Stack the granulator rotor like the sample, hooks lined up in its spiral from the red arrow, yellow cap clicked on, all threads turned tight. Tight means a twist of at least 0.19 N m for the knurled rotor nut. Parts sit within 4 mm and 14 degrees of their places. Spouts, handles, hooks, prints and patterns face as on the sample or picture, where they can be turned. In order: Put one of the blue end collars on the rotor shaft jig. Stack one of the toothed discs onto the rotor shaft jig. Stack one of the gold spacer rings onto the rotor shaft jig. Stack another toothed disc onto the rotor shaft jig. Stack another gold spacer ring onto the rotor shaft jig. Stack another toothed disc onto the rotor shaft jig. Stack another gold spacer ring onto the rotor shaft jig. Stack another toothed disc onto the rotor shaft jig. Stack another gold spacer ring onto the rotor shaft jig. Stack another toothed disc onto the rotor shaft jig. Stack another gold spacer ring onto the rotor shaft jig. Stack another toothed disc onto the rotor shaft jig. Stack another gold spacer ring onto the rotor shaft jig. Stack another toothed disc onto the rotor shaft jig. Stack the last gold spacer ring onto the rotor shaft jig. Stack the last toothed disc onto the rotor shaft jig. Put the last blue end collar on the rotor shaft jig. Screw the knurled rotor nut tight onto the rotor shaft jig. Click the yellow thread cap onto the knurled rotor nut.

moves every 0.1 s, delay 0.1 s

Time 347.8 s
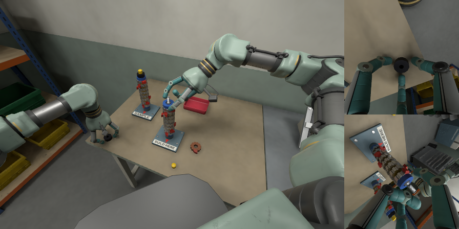C545 R501581350433571479432430479057t500528602i536519650m464519650e602545329 L424630348500600500461500408049t500533646i528484647m472484646e392564285 E478545

Ri499501498m501501498
Ri498500498m502500498
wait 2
Lt500496500i496503499m503501500
Lt500488500i489506499m510505500
Li490506500
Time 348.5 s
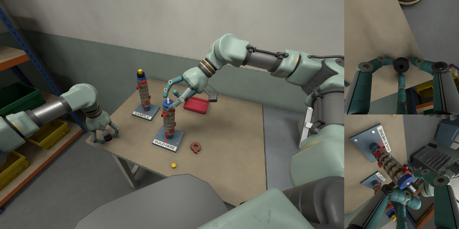C545 R501581350433571479432430479055t500528602i534519647m465520647e602545329 L424630348500600500461500408041t500528647i524486646m475485646e392564285 E478545

Lt500497499i496503499m504502499
Lt500488494i483510491m515509492
Lt500476487i470518479m528516481
Lt500473484i468519475m531518477
Lt500479489i475516483m524514485
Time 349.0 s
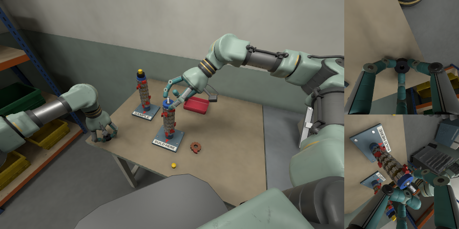C545 R501581350433571479432430479055t500528602i534519647m465520647e602545329 L424630348500600500461500408027t500523645i518489645m482489644e392564285 E478545

Li476516484m523514486
hold
hold
R503495500 L499494498
R508489501 L500489498
R517480504500502500500 L502482498
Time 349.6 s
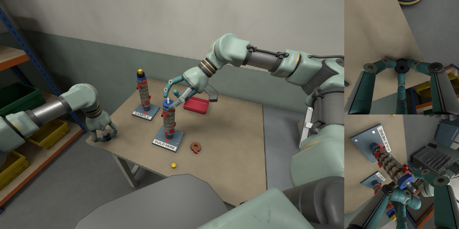C545 R502580351433571479432430479055t500528602i534519647m465520647e603544329 L424629347500600500461500408028t500522645i518488645m482489644e392564285 E478545

R523474506500505500500 L507476498
R528474510500511500500 L518467498
R528477514500517500500 L529458499t500477488i475518482m525516484
R528481518500521500500 L538451499t500474486i472520478m528518480
R527483521500522500500 L542449499t500472483i468522474m531520476
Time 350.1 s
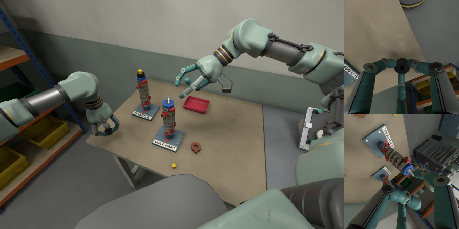C545 R513570357430571491429430492055t500528602i534519647m465520647e611542322 L433615348500600500461500408027t500522645i518489645m482489644e395553288 E478545

R526485523500522500500 L543448499t500470482i467523472m532520475
R526486524501522500500 L543449500
R525486524501522500500 L543448501
R525487525501522500500 L543448501
R524487525500522500500e506494492 L543448501
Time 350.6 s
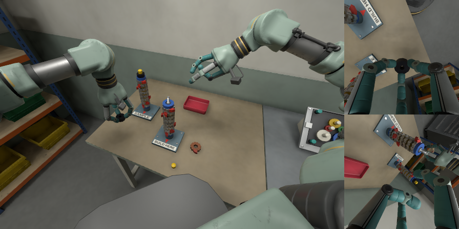C545 R525565369431571515431429515055t500528602i534519647m465520647e617541315 L452592348499600500461500408027t500522645i518489645m482489644e406536294 E478545

R524487526500522500500 L545450501
R523487526500522500500 L547452501
R523488526500522500500 L550456501
R523489526500522500500 L553461500
R523489525501522500500 L557468499
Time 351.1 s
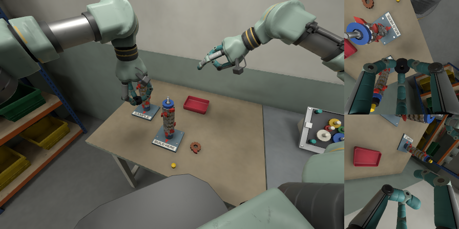C545 R535560382440571537440429538055t500528602i534519647m465520647e619540313 L473572350500600500461500408027t500522645i518489645m482489644e426520298 E478545

R521489524501521500500 L557476497
R518490521501519499500 L554484496i468524472m531521475
R512492515500515499500 L541492496
R507494509500510499500 L527497497
R502496504500505500500 L512499498
